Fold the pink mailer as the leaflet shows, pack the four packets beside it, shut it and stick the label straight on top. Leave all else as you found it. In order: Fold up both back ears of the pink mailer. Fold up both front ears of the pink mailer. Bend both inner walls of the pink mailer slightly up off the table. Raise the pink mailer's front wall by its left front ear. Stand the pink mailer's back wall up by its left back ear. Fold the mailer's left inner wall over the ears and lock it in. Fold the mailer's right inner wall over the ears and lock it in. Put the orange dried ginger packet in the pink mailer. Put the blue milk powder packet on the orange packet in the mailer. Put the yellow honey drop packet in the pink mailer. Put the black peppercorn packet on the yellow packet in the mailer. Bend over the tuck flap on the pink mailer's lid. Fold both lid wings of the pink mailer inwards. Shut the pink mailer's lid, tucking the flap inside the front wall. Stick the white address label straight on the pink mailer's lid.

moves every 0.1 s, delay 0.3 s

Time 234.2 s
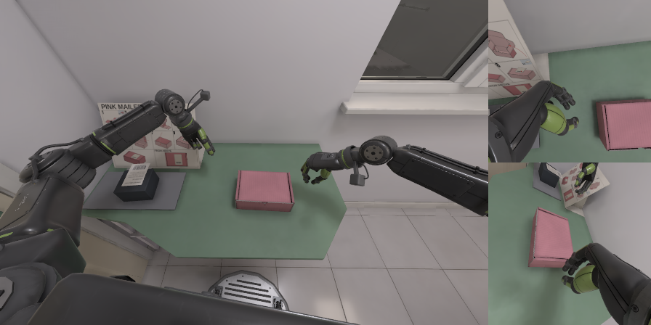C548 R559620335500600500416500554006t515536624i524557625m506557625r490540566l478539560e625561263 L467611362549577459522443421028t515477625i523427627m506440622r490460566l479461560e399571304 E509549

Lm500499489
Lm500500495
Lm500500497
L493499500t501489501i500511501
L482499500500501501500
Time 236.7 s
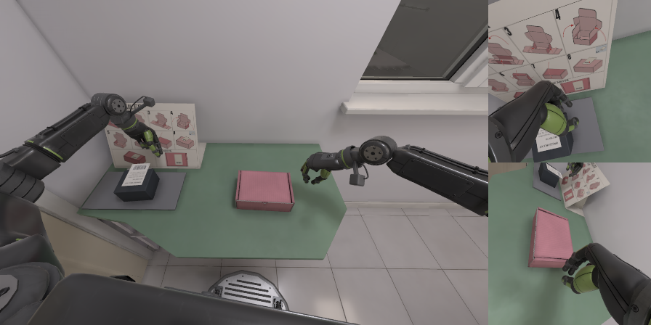C548 R559620335500600500416500554006t515536624i524557625m506557625r490540566l478539560e625561264 L411617365534585459523450416015t515474624i515433625m506456574r490460566l479461560e383566289 E509549

L474508500
L473508500501501502500
L474508500
L475507500501501502500
L481505500
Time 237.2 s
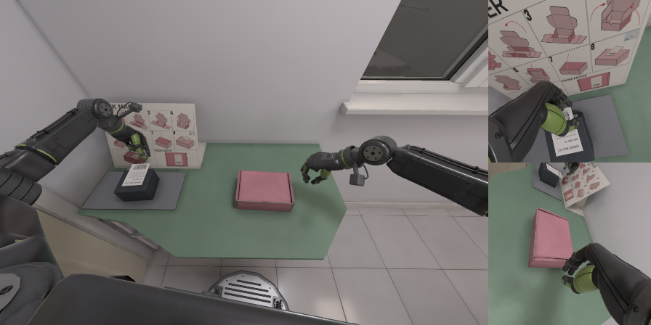C548 R559620335500600500416500554006t515536624i524557625m506557625r490540566l478539560e625561264 L396622366531586459523452415015t515474624i515433625m506456574r490460566l479461560e383567288 E509549

L491502500
hold
L501498499
hold
hold
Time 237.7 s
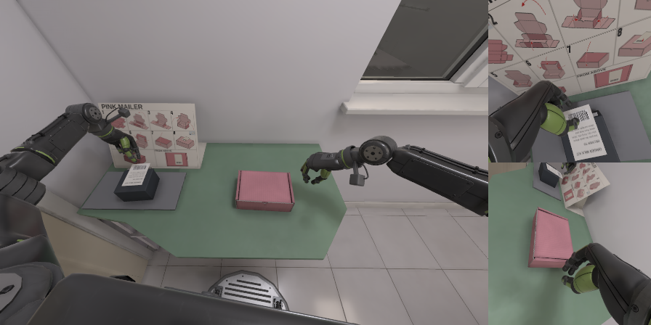C548 R559620335500600500416500554006t515536624i524557625m506557625r490540566l478539560e625561264 L386626366528587460523453415015t515474624i515433625m506456574r490460566l479461560e384567289 E509549

hold
hold
hold
L502498498
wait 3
L501509498
L502519496e501505500
L503519493e498502497
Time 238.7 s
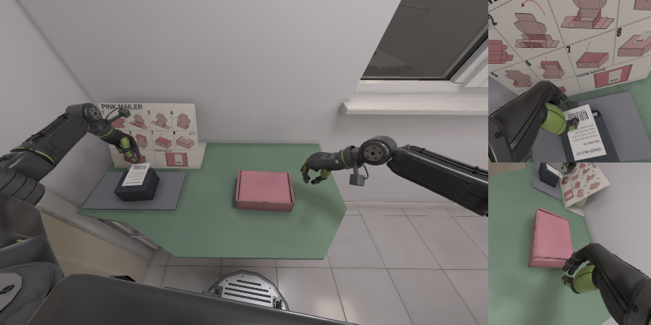C548 R559620335500600500416500554006t515536624i524557625m506557625r490540566l478539560e625561264 L386626366528587460523453415015t515474624i515433625m506456574r490460566l479461560e383567289 E509549

L502513490e495501494
L501506488e494501491
L501501488
L502499492
hold
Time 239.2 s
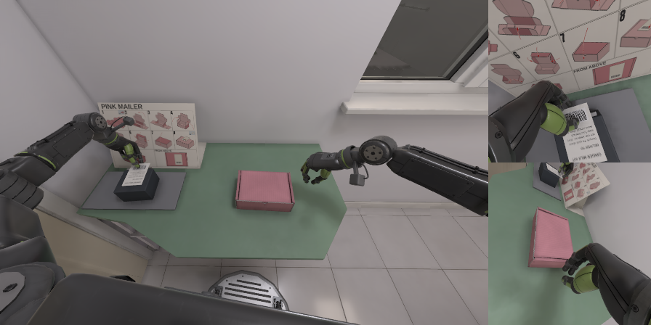C548 R559620335500600500416500554006t515536624i524557625m506557625r490540566l478539560e625561263 L386634363528587460523453415015t515474624i515433625m506456574r490460566l479461560e382568286 E509549

hold
hold
L500497500t500495500i500504500
L500496501
L500495501t500495500
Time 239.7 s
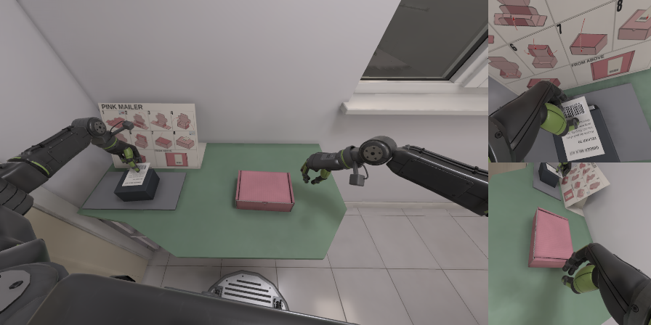C548 R559620335500600500416500554006t515536624i524557625m506557625r490540566l478539560e625562264 L387634361528587460523453415015t515474624i515433625m506456574r490460566l479461560e380568284 E509549

L500494500t500496500i500504500
L500494500t500496500i500504500
L500493500t500496500i500504500
L500493499t500496500i501504500
L500492498t500496500i501504500
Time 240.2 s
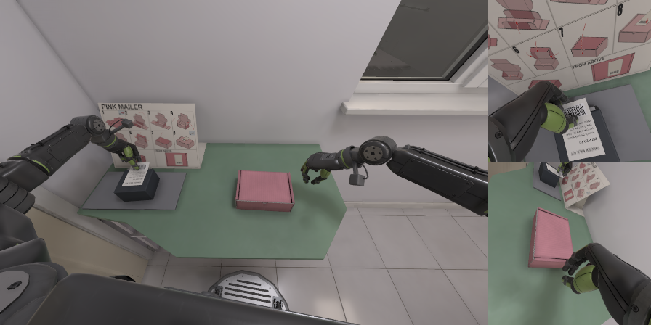C548 R559620335500600500416500554006t515536624i524557625m506557625r490540566l478539560e625562264 L386633362528587460523453415007t515468624i515437625m506456574r490460566l479461560e381568285 E509549

L500493498t500496500i501504500
L500494498t500496500i500504500
L501495498t500496500i500504500
L501494497t500496500i500504500
L501490493i501504500
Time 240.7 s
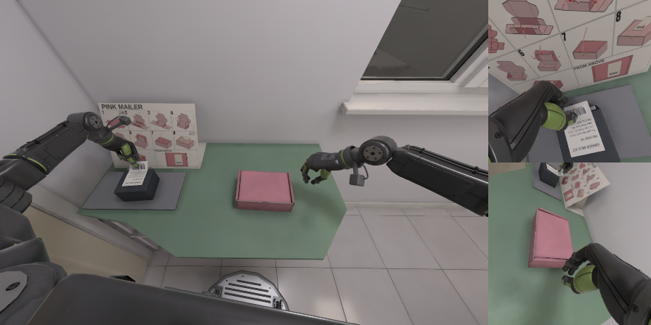C548 R559620335500600500416500554006t515536624i524557625m506557625r490540566l478539560e625562264 L386630362528587460523453414000t515462624i516443625m506456574r490460566l479461560e380567284 E509549

L501484490t500494498i501507498m500500499r500500499l500500499
L501481488t501488495i502513495m500500497r500500497l500500497
L501479488t502483493i503517492l501500497
L502479487i503515493m500500497r500500497
L502478486t503483493i503515493m500500497r500500497l501499498
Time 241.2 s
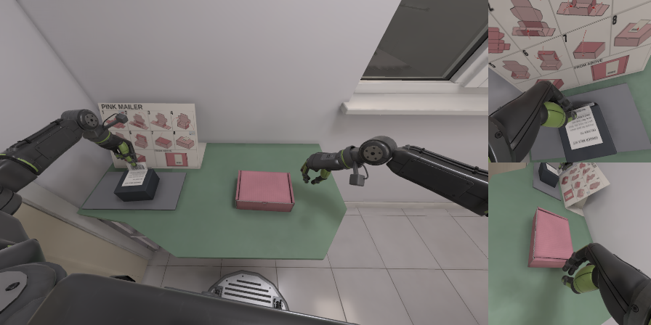C548 R559620335500600500416500554006t515536624i524557625m506557625r490540566l478539560e625562264 L386625359528587460523454414000t515459625i517447626m506456574r490460565l479461559e377564280 E509549

L502476486m500500497l501500498
L502473486m500500497r500500497l500500498
L502468487t502485494i497515493m500500497r500500497l500500498
L501466488
L501477492t504495499i496506498m500500497r500499497l500499498
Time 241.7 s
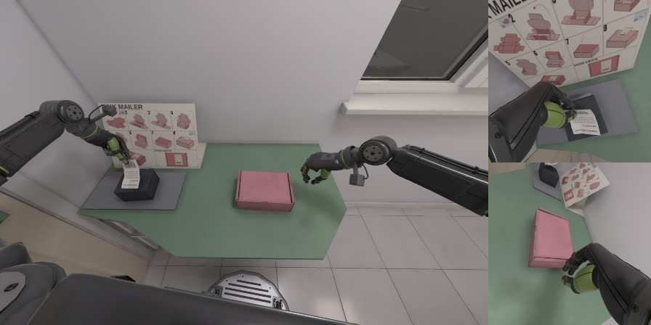C548 R559620335500600500416500554006t515536624i524557625m506557625r490540566l478539560e625562264 L387613352528587460523454414000t514455623i523450625m506456569r490460561l479460555e373559273 E509549

L501492497t504499500i496501500m500500497l500499498
Lt504499500i497502499
Lt506502501i499499500m500500497r499499499l500499499
R499499501 L503498499500501501500t506502502i499497501
R492499513498500497500 L517497497504506501500t507502502r499498499
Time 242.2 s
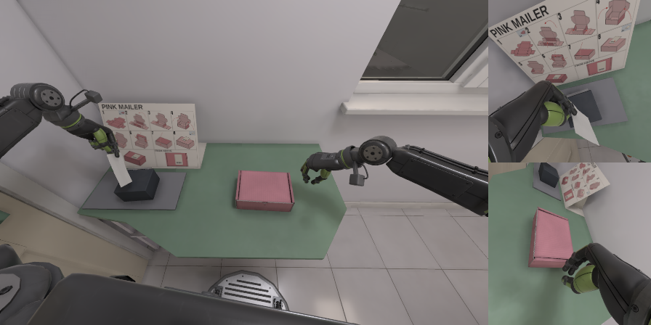C548 R559620335500600500416500554006t515536624i524557625m506557625r490540566l478539560e625562264 L387602349528587460523454414000t509448620i519457622m506455566r490459557l479459552e372557272 E509549

R485499525496501494500 L532496495509512502500
R488498519e484495526 L538495495511514503500r500499500
L539495495511515502500
L539495493510515502500t507499500i500499501
L539494493510514502500t507497499m500500499
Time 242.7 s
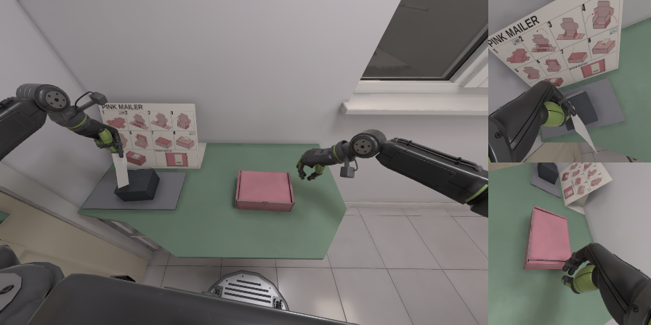C548 R555620342505600496417506555006t515536624i524557625m506557625r490540566l478539560e619561274 L396602348521591465513461409000t509450621i518458622m506455564r490457556l478459551e371556268 E509549

L539494494511514502500i500501500
L538496495511514502500t507496499i500502499r500500499
L537497495511514502500t507495499
L537496494510515502500i500502499
L538496494510515502500
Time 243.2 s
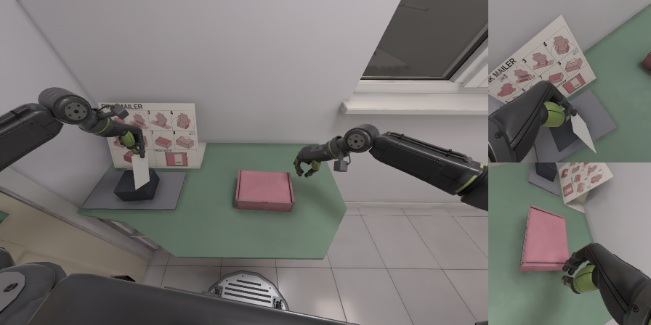C548 R555619343505600496417506555006t515536624i524557625m506557625r490540566l478539560e619560274 L416599346509598480488481403000t509450621i518458622m506455563r490457556l478459551e370555267 E509549

L539498494511515502500t508495499e503502509
L538499494511514502500i500502499
L538499494511514503500t508494498
R500500499 L537502493510514503500i500503498
L537502494511515502500t509493498i501503498
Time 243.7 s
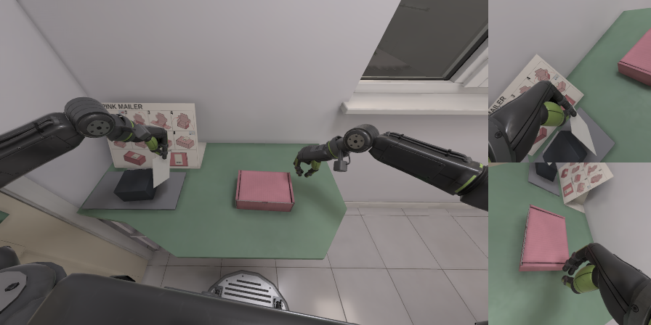C548 R555620343505600496417506555006t515536624i524557625m506557625r490540566l478539560e619560274 L437599344501600498461499408000t508450621i518459621m506455563r490457556l478459551e372557271 E509549

L537501494511515502500
L537501494510514502500
L537501494510514502500t508493498i500503499
L536502494511515502500
L536502494511515502500t508493497i500504498
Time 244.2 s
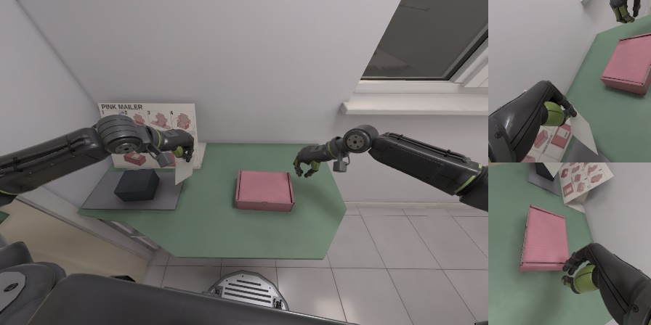C548 R555620343505600496417506555006t515536624i524557625m506557625r490540566l478539560e619560274 L457600342498598518437513423000t509449621i519460621m506455563r490457556l478459551e377563279 E509549

L537502494511514503500
L537503494511514503500t509492497e518512521
L536505494511515502500e518512518
L536505495511515502500
L536507495510514502500
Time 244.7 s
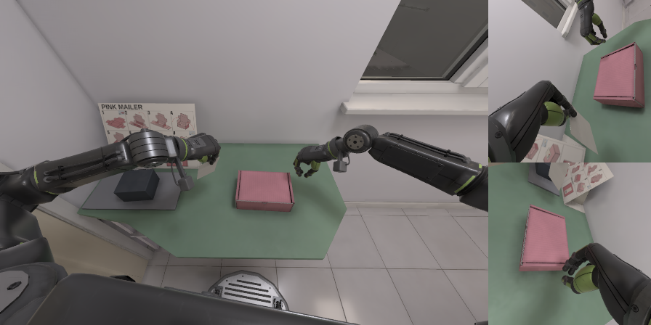C548 R554620343505600496417506555006t515536624i524557625m506557625r490540566l478539560e619560274 L478601341501593538418523447000t508449620i519461621m506455563r490457556l478459551e385571290 E509549

L536507495510514502500
L535507495511515502500
R500499499 L536508494511515502500
L535507494511515502500
L535507495511515502500
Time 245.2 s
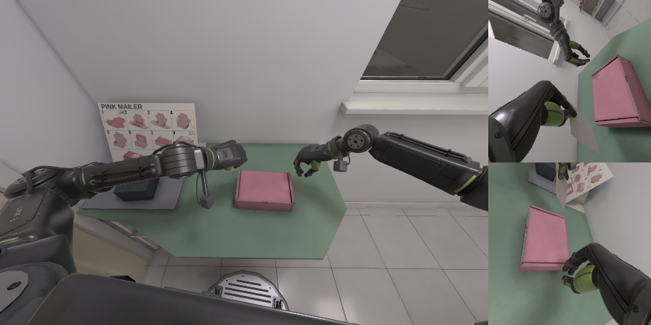C548 R554619343505600496417506555006t515536624i524557625m506557625r490540566l478539560e619560274 L498604339510584554406526477000t508449620i519461620m506455563r490457556l478459551e396579299 E509549

L534507495510514502500
L534507495510514503500
L531506496510513502500
L519503497506508501500
L506500498502503500500
